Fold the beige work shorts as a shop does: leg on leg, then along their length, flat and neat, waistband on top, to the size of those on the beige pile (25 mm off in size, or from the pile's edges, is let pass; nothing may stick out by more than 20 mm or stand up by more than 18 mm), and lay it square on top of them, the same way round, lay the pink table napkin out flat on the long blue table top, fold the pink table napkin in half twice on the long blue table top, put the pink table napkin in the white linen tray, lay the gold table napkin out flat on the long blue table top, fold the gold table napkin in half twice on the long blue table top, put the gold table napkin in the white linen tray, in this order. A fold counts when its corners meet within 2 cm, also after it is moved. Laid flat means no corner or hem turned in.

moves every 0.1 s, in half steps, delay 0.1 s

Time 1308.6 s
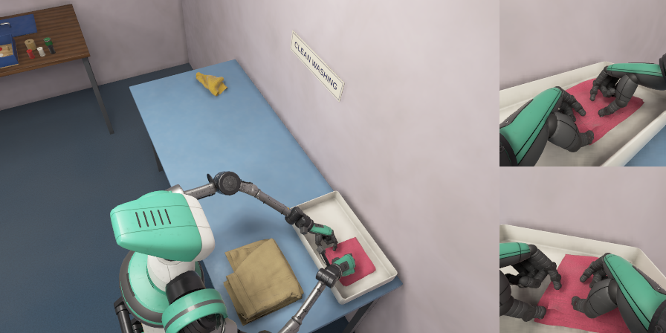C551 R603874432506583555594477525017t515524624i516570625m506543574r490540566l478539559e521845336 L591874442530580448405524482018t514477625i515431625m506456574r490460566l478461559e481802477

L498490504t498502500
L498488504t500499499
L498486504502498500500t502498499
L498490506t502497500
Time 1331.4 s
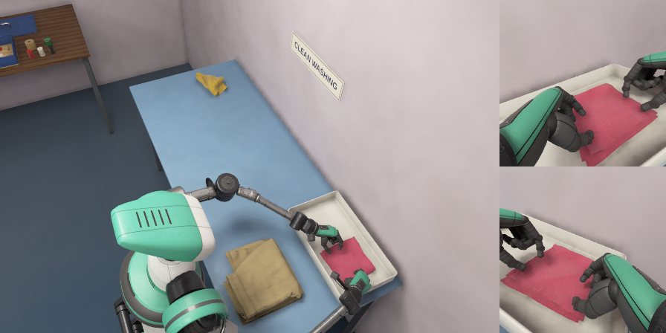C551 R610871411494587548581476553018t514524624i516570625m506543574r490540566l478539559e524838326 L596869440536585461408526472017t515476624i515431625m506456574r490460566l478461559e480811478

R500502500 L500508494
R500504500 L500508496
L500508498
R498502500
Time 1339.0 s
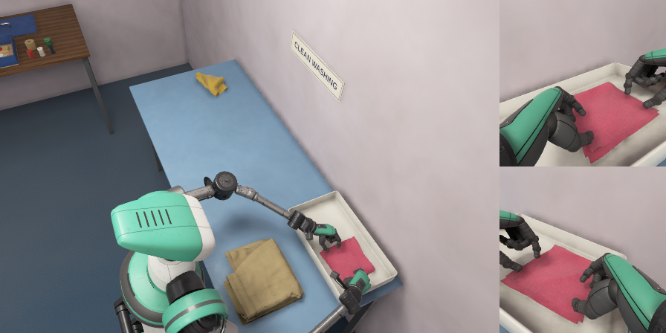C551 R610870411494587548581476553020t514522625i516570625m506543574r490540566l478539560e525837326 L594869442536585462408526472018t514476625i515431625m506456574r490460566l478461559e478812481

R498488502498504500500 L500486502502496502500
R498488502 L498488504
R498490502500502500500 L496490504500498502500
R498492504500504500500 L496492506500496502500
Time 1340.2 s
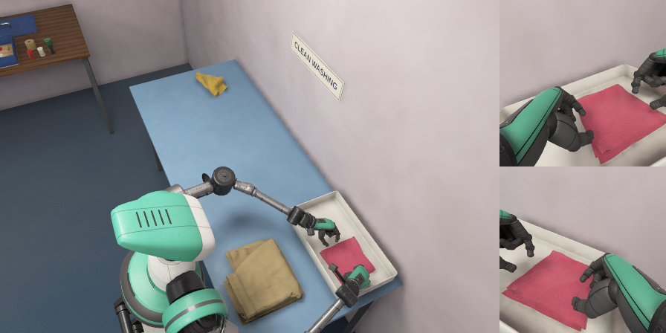C551 R609864413497588547585477548018t515524625i516570625m506543574r490540566l478539560e525836325 L593864446535587466409523465017t515476625i515431625m506456574r490460566l478461559e476808484

R496490504500502500500 L497492508
R496492504500502500500 L497492510500498500500
R498494502 L497492510500498500500
R498492504500502500500 L497492508500498502500e500488502
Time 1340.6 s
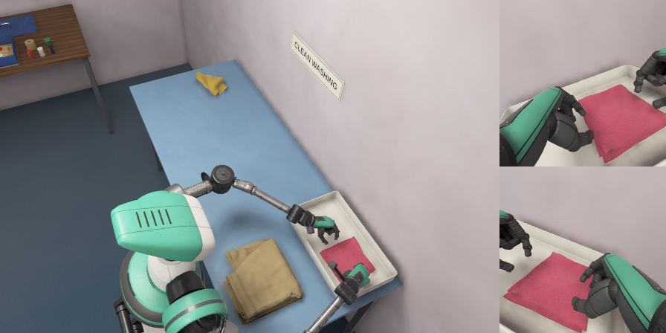C551 R608863414498589546586477546018t515524625i516570625m506543574r490540566l478539560e525836325 L592862448535588467409523464017t515476625i515431625m506456574r490460566l478461559e475807486

R498492504500504500500 L496492506500498502500e498486502
R498492502 L494492506
R496492502498502502500 L495494508502498500500
R496492504 L497492510
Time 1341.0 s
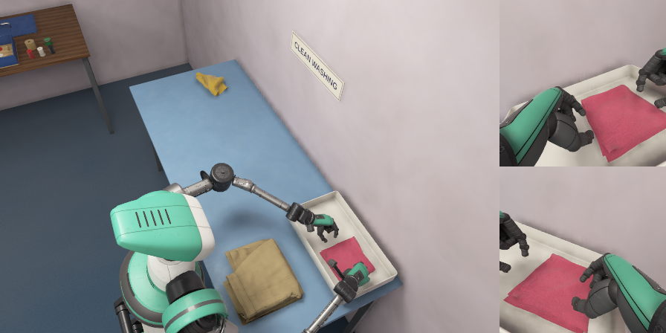C551 R608861414499589546586478545018t515524625i516570625m506543574r490540566l478539560e525835325 L591861450535588468410522463017t515476625i515431625m506456574r490460566l478461559e475805487

R498492504 L497492510500496502500
R498492504500502500500 L497492508
R498492504 L496490506
R496492504500502500500 L494492506500498500500
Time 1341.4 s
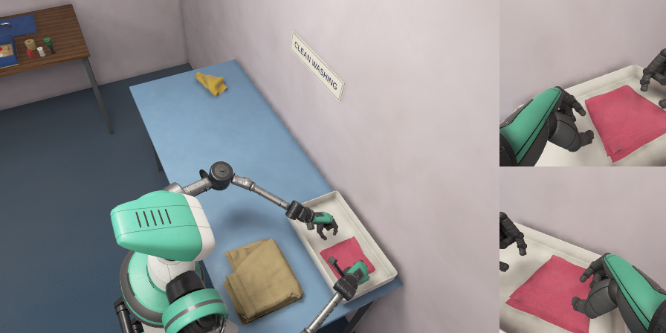C551 R608860415499589546587478544018t515524625i516570625m506543574r490540566l478539560e526834325 L591859452535589469410522461017t515476625i515431625m506456574r490460566l478461559e474804488

R498492502 L495492508
R498492502498502500500 L497494510502498502500
R498492504 L497492510
R496492504500502500500 L497492508
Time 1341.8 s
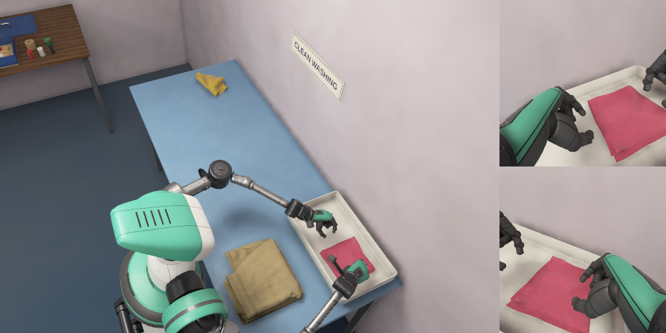C551 R607858416499589545588479543018t515524625i516570625m506543574r490540566l478539560e526834325 L590858454534589470411521460017t515476625i515431625m506456574r490460566l478461559e473803489

R496492502 L495492508500498500500
R498492502498502500500 L495492508
R498492504 L497492508500498502500
R498494504 L498494506
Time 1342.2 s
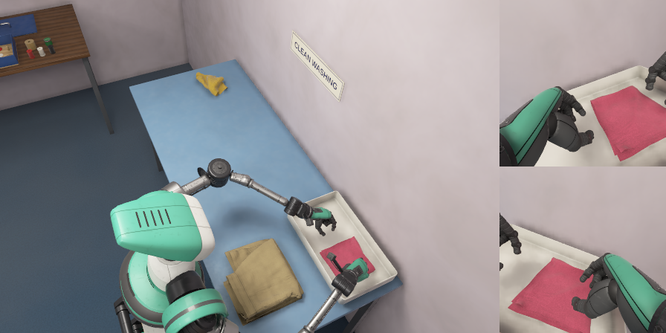C551 R607857417500589545588479542018t515524625i516570625m506543574r490540566l478539560e526834326 L589856456535589471411521460017t515476625i515431625m506456574r490460566l478461559e472802490

L498496502
hold
hold
hold
R494498506 L495500508
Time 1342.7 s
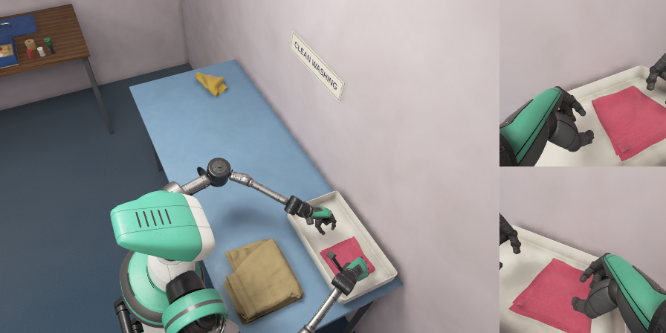C551 R607856417500590545588479542018t515524625i516570625m506543574r490540566l478539560e527834326 L589856456534589471411520459017t515476625i515431625m506456574r490460566l478461559e472802491

R489496513 L489498515
R483494523 L483496523
R478494529500502500500 L478494529
R474492536 L473492540e470488530
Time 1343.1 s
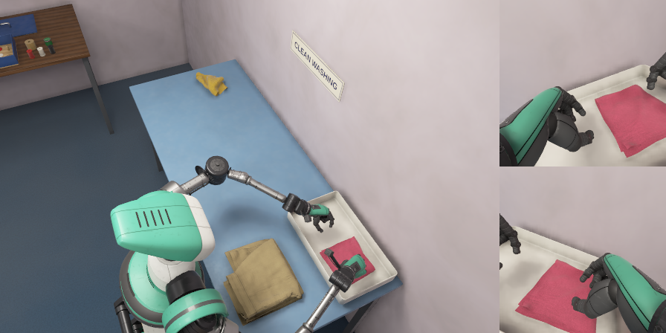C551 R604855420500589545588479542018t515524625i516570625m506543574r490540566l478539560e527834327 L586855460534589471411521459017t515476625i515431625m506456574r490460566l478461559e470802493

R471492540 L469492544e468484530
R469490542 L467492546
R469490542 L467492544i500499500
R469492542500500502500 L467494544
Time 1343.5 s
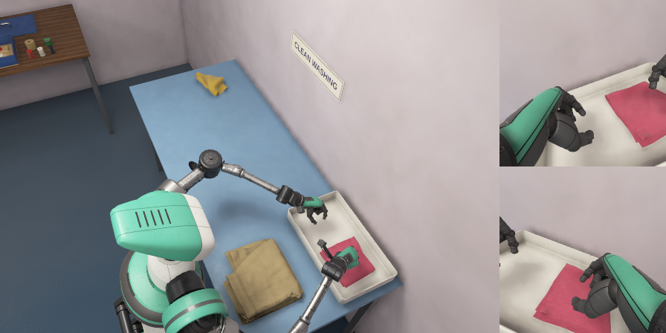C551 R598854429500589545589479541018t515524625i516570625m506543574r490540566l478539560e527835330 L580854469534589471411521459017t515476625i515431625m506456574r490460566l478461559e463799499

R471492542e505498522 L469492546500500502500
R469492542 L467492546
R469490542t500499500 L467492546t500501500
R469492542 L467492546
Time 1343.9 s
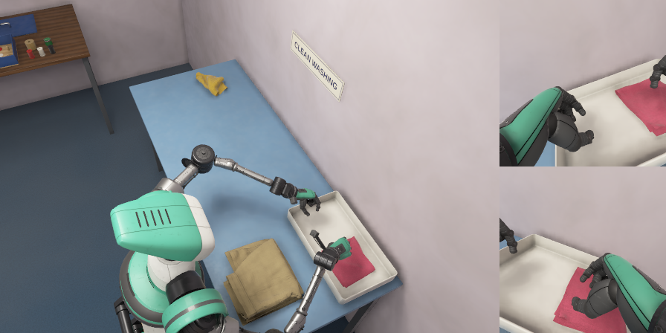C551 R593853437499589545589480541018t515524625i516570625m506543574r490540566l478539560e527835335 L574852477534590471411520459017t515476625i516430625m506456574r490460566l478461559e455798505

R469492542 L467492544e467486518
R469492542498500502500 L467494544498500502500
R471490542i500501500 L469492544
R471490542 L467492546
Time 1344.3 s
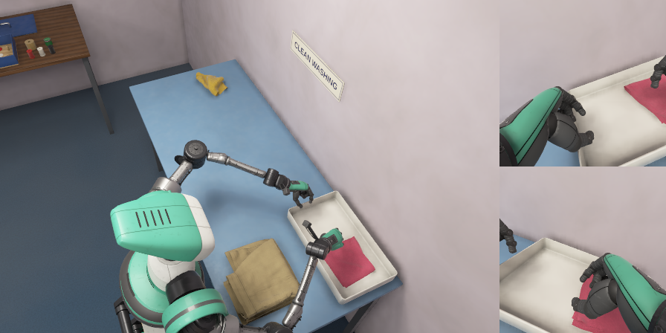C551 R586851447499590544589481541019t514523625i516570625m506543574r490540566l478539560e527836341 L566851488533590470411519459018t514477625i516430625m506456574r490460566l478461559e447796509

R469492542 L467492546
R469492542 L467492546
R469492542 L469492544i500499500
R469492542 L469492544500500502500
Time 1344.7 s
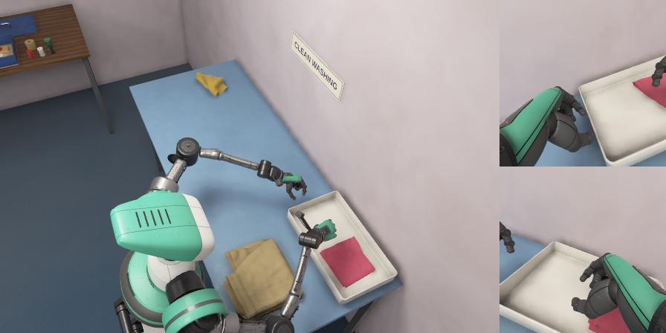C551 R580849455499590544589481541019t514523625i516570625m506543574r490540566l478539560e527836348 L560850497533590470411519459018t514477625i516430625m506456574r490460566l478461559e439796512

R469490542 L467492546
R471492542500500502500e500492532 L467492546e466494508
R471492540i499501500 L467494544t500501500i499499500
R472492536 L471492540
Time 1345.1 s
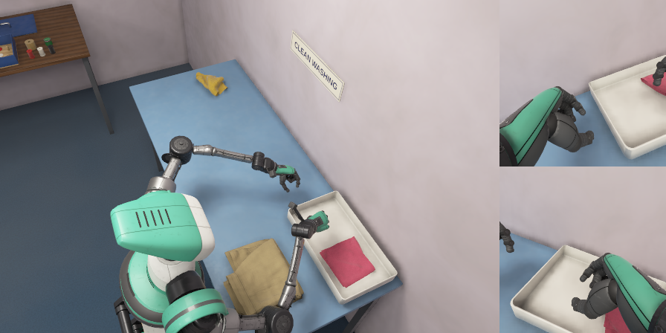C551 R574848464498590544589482541019t514523625i516571625m506543574r490540566l478539560e527836355 L553848506532590470411518459019t514477625i516429626m506457574r490460566l478461559e432796514

R474492532 L474494536t501501500
R482496525 L482494527
R487496517 L487496519
R495498508 L493498508
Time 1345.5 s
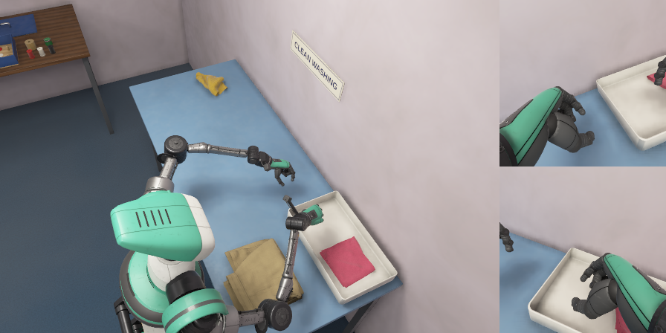C551 R568847471498590544589482541020t514523625i515571625m506543574r490540566l478539560e526835361 L548847514532590470411518459020t515478625i515429626m506457574r490460566l478461559e427796515

hold
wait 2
B500501500
B500503500
B500507500
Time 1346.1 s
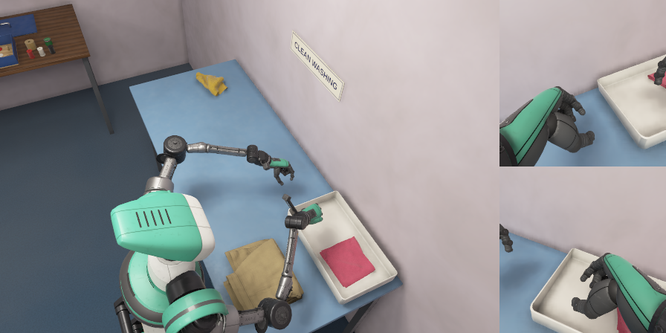C551 R568846472498590544589482541020t514523625i515571625m506543574r490540566l478539560e526835362 L547847515532590470411518459020t515478625i515429626m506457574r490460566l478461559e426796516

B500511500
B500515500
B500518500
B500522500
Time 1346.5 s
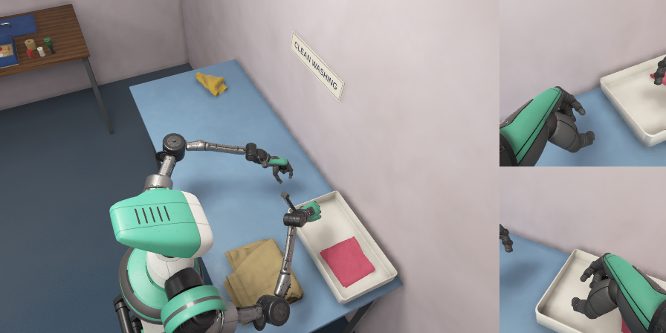C551 R566846475498590544589482541020t514523625i515571625m506543574r490540566l478539560e524835366 L546847519532590470411518459020t515478625i515429626m506457574r490460566l478461559e424796519

B500525500
B499529500
B499532500
B500536500
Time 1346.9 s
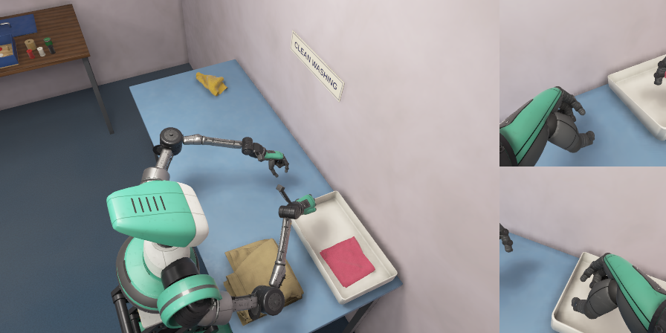C551 R562846483498590544589482541020t514523625i515571625m506543574r490540566l478539560e519835375 L542847527532590470411518459020t515478625i515429626m506457574r490460566l478461559e420796529

B500539500
B500542500
B499544500
B499547500
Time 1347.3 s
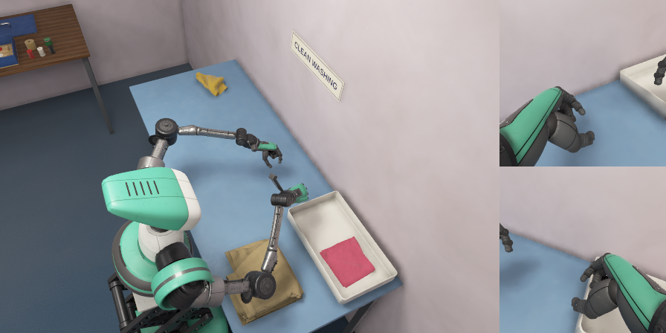C551 R555847499498590544589482541020t514523625i515571625m506543574r490540566l478539560e512835389 L534847543532590470411518459020t515478625i515429626m506457574r490460566l478461559e413796543

B499550500
B500553500
B500555500
B500557500
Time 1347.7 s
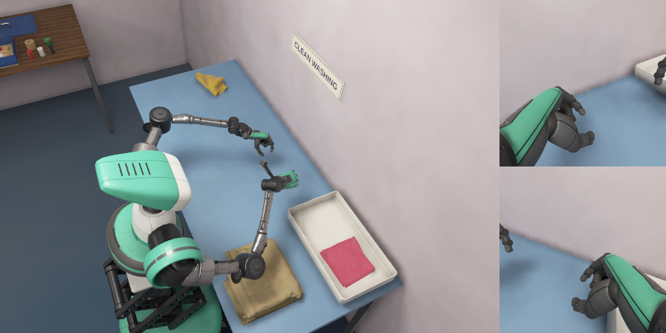C551 R545846518498590544589482541020t514523625i515571625m506543574r490540566l478539560e503835408 L525847561532590470411518459020t515478625i515429626m506457574r490460566l478461559e403796562

B499559500
B499561500
B499562500
B499563501
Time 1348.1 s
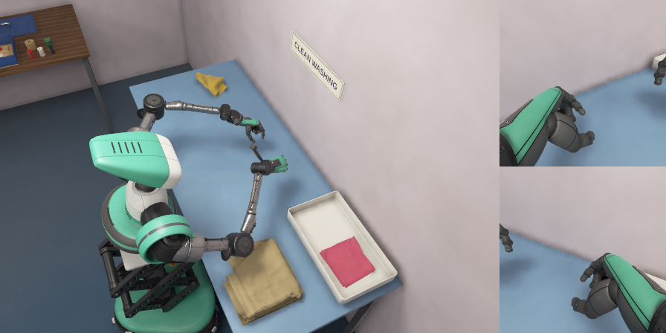C551 R534847540498590544589482541020t514523625i515571625m506543574r490540566l478539560e492835430 L514847584532590470411518459020t515478625i515429626m506457574r490460566l478461559e392796584

B499565501
B500566500
B500567500
B499567500
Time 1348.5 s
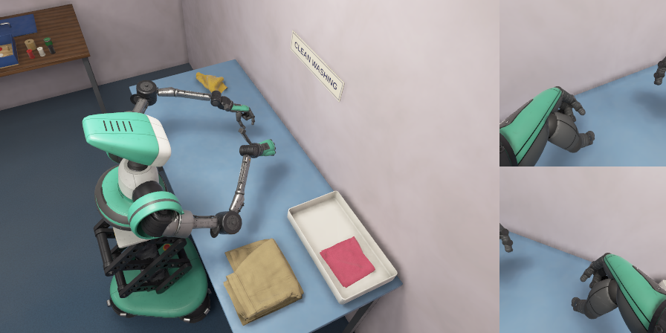C551 R524846562498590544589482541020t514523625i515571625m506543574r490540566l478539560e480835455 L503847605532590470411518459020t515478625i515429626m506457574r490460566l478461559e380796609

B499568500
B500568500
B500568500
B499567500
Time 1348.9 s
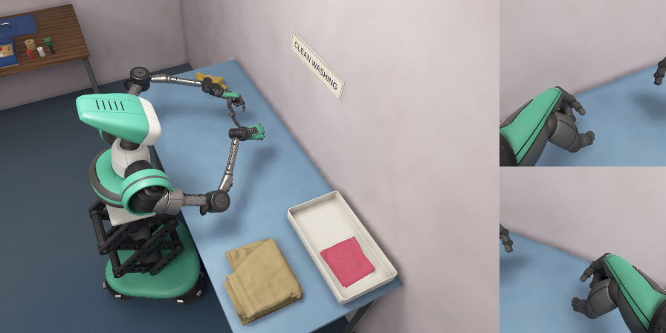C551 R511846587498590544589482541020t514523625i515571625m506543574r490540566l478539560e468835481 L491847631532590470411518459020t515478625i515429626m506457574r490460566l478461559e368796634

B499567500
B499566500
B499566500
B499565500
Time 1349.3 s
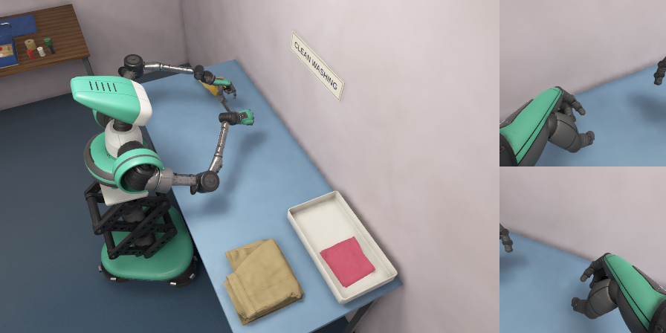C551 R499846613498590544589482541020t514523625i515571625m506543574r490540566l478539560e455835506 L478847656532590470411518459020t515478625i515429626m506457574r490460566l478461559e355796660

B500563500
B500561500
B499560501
B499558500
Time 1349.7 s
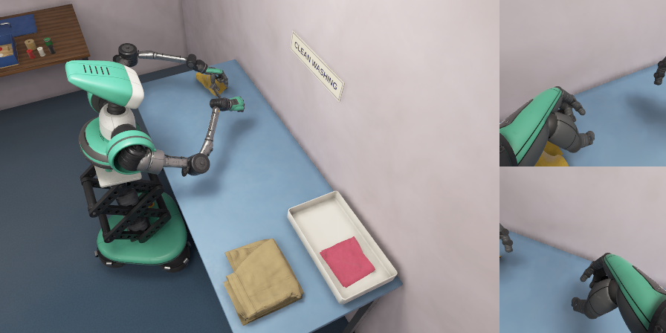C551 R485846640498590544589482541020t514523625i515571625m506543574r490540566l478539560e443835530 L465847684532590470411518459020t515478625i515429626m506457574r490460566l478461559e344796684

B500556500
B500554500
B499552500
B499549500
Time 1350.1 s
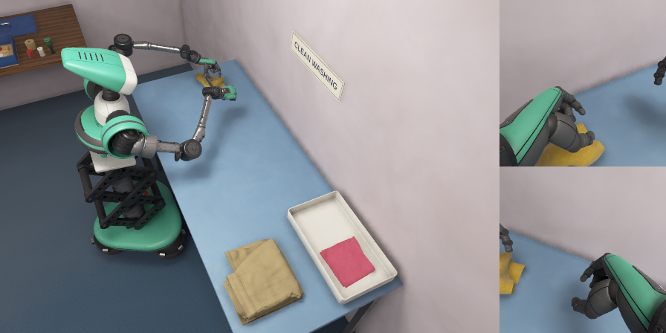C551 R475846662498590544589482541020t514523625i515571625m506543574r490540566l478539560e433835552 L454847705532590470411518459020t515478625i515429626m506457574r490460566l478461559e333796705

B500546500
B500543500
B499541500
B499538500
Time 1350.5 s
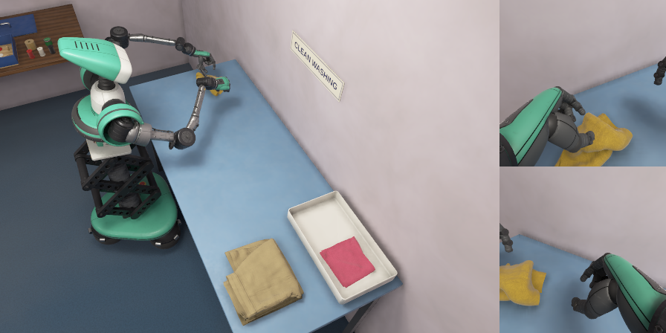C551 R466846680498590544589482541020t514523625i515571625m506543574r490540566l478539560e424835569 L445847723532590470411518459020t515478625i515429626m506457574r490460566l478461559e324796723

B500534500
B500530500
B500527501
B500524500
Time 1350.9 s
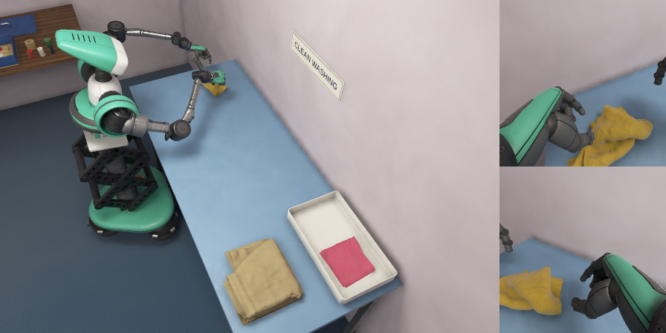C551 R460846692498590544589482541020t514523625i515571625m506543574r490540566l478539560e418835583 L439847735532590470411518459020t515478625i515429626m506457574r490460566l478461559e318796736

B500521500
B500517500
B500513500
B500509500
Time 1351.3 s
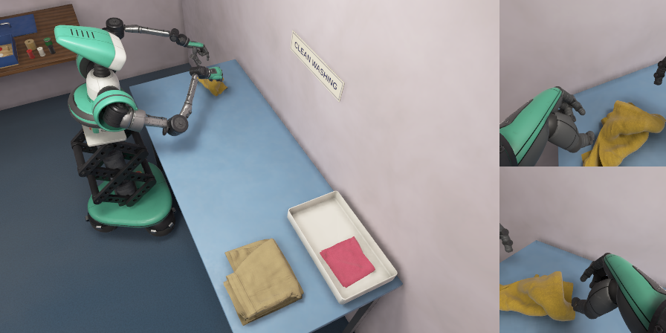C551 R456846701498590544589482542020t514523625i515571625m506543574r490540566l478539560e414835591 L435847745532590470411518458020t515478625i515429626m506457574r490460566l478461559e314796744

B499505500
hold
hold
hold
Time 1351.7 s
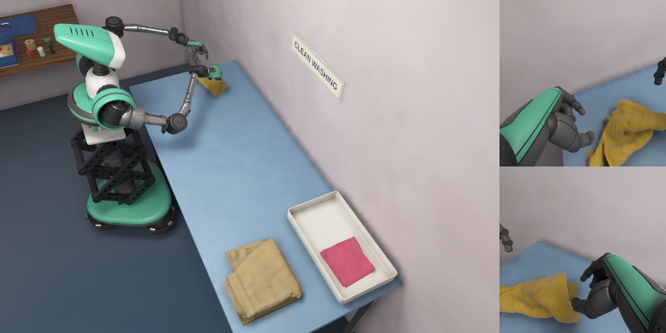C551 R454847703498590544589482542020t514523625i515571625m506543574r490540566l478539560e412835593 L434847747532590470411518459020t515478625i515429626m506457574r490460566l478461559e312796746

hold
hold
hold
hold
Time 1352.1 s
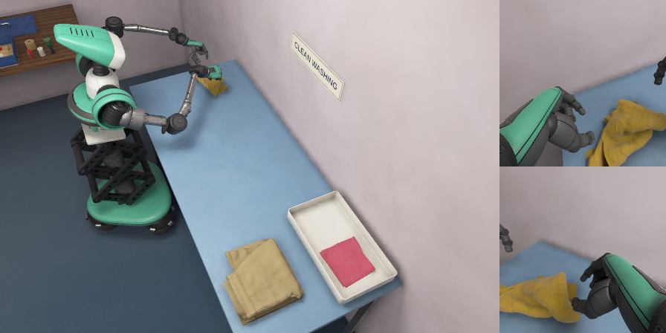C551 R454847703498590544589482542020t514523625i515571625m506543574r490540566l478539560e412835593 L434847746532590470411518459020t515478625i515429626m506457574r490460566l478461559e312796746

hold
R502500500 L500502502
R506502502 L500504504498502498500
R510504503502498498500 L500504504498504498500
R510504503 L500506506
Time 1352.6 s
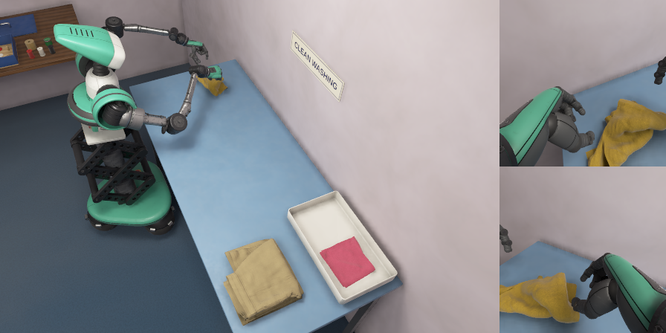C551 R455847703498590544589482542020t514523625i515571625m506543574r490540566l478539560e412835593 L434847747532590470411518459020t515478625i515429626m506457574r490460566l478461559e313797746

R512504501 L500506506498502500500
R510502501502500498500 L500504504498504498500
R510502501 L500504504498504498500
R510504501502500498500 L500506506498502498500
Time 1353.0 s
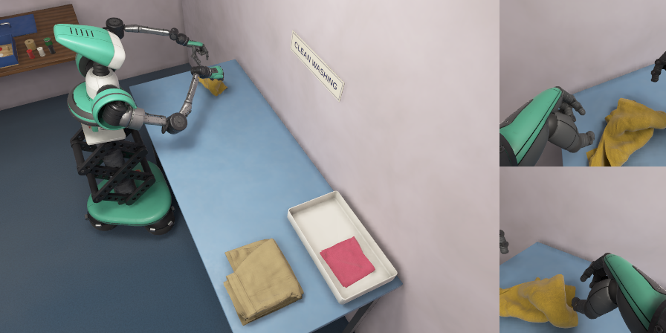C551 R457848704498589545589481542020t514523625i515571625m506543574r490540566l478539560e412834593 L434848748532589468410518460020t515478625i515429626m506457574r490460566l478461559e313798746

R510504503 L500506506498502498500
R510504503502498500500 L500506504498504498500
R510502503502498498500 L500504504498504498500
R510502503 L500504504
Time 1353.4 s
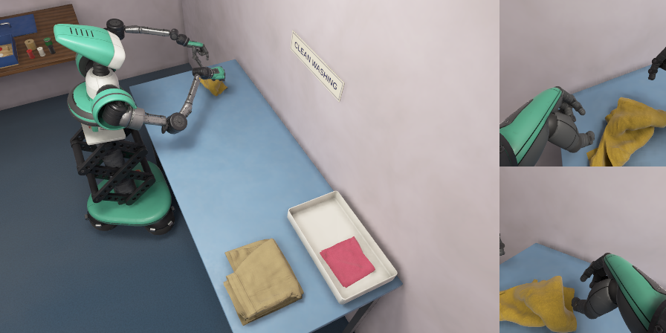C551 R460849705499589546588479543020t514523625i515571625m506543574r490540566l478539560e412834594 L434850749533588465409519463020t515478625i515429626m506457574r490460566l478461559e313800746

R510504503502500498500 L500506504498502500500
R510504503 L500504506498504498500
R510504501502498498500 L500506506498504498500
R508502503 L500506504498504498500
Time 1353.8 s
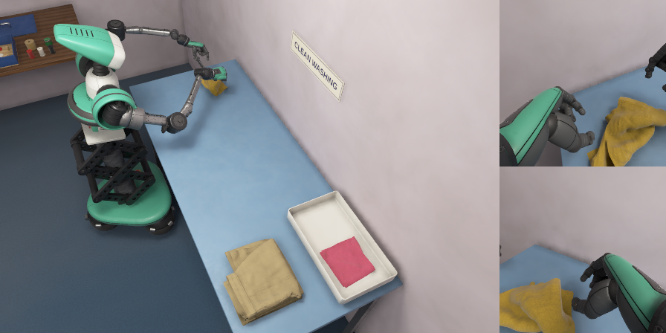C551 R462850705500588547588478543020t514523625i515571625m506543574r490540566l478539560e412834594 L434851750533587464409519464020t515478625i515429626m506457574r490460566l478461559e314801746

R508504503 L500504504498504498500
R510504503502500500500 L500506504
R510504501502500498500 L500506504498502498500
R510502503502498498500 L500506504496504498500
